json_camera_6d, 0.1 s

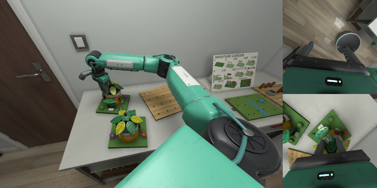R -236 -23 671, 1 74 67, -81 -39 44, 40. L -584 307 74, 0 74 67, 79 -41 45, 110. Base. Head -38 42. Camera 592, 0 -74 -67
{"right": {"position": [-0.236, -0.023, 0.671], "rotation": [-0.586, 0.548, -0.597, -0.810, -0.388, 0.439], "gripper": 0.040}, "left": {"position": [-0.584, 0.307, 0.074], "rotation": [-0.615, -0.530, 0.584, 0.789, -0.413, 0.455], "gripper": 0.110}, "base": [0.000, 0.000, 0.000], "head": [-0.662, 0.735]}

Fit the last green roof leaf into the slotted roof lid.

{"right": {"position": [-0.236, -0.023, 0.672], "rotation": [-0.586, 0.548, -0.597, -0.810, -0.387, 0.440], "gripper": 0.055}, "left": {"position": [-0.584, 0.307, 0.074], "rotation": [-0.615, -0.529, 0.585, 0.789, -0.413, 0.455], "gripper": 0.110}, "base": [0.000, 0.000, 0.000], "head": [-0.662, 0.735]}
